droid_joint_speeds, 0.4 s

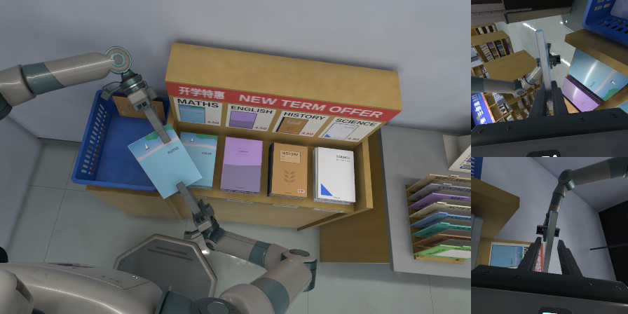R joints 25 36 -98 88 51 79 50, 413 -58 292, 53 62 58, -56 -26 79, 40. L joints 70 30 -83 85 128 -76 -10, 521 10 389, -54 -61 -58, 55 26 -79, 12. Torso joints 870. Base. Camera 194 -207 1248, 35 -1 -94, 21 -97 9

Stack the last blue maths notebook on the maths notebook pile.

[0.00, -0.01, 0.01, 0.00, 0.00, -0.01, 0.00, 1.00, 0.00, 0.00, 0.00, 0.00, 0.00, 0.00, 0.00, 1.00, 0.000, 0.000, 0.000, 0.000]
